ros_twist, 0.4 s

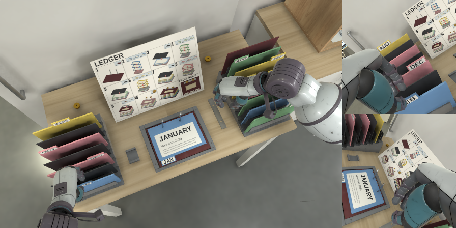R 834 -194 250, -1 -1 -100, 73 69 -2, 13, tips 21 41 153, 34 75 155, 9 75 154. L 761 364 212, 12 0 -99, -99 1 -12, 13, tips 21 -41 153, 33 -75 154, 9 -74 154. Base. Camera 539 124 1114, 35 -13 -93, -36 -93 -1

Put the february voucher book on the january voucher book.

right_twist: {linear: {x: 0.000, y: 0.000, z: 0.000}, angular: {x: 0.00, y: 0.00, z: 0.00}}
right_gripper: {position: 0.013}
right_thumb: {thumb_x: 0.000, thumb_y: 0.000, thumb_z: 0.000}
right_index: {index_x: 0.000, index_y: 0.000, index_z: 0.000}
right_middle: {middle_x: 0.000, middle_y: 0.000, middle_z: 0.000}
left_twist: {linear: {x: 0.004, y: -0.006, z: -0.072}, angular: {x: 0.01, y: -0.03, z: 0.02}}
left_gripper: {position: 0.013}
left_thumb: {thumb_x: 0.000, thumb_y: 0.000, thumb_z: 0.000}
left_index: {index_x: 0.000, index_y: 0.000, index_z: 0.000}
left_middle: {middle_x: 0.000, middle_y: 0.000, middle_z: 0.000}
cmd_vel: {linear: {x: 0.000, y: 0.000}, angular: {z: 0.000}}
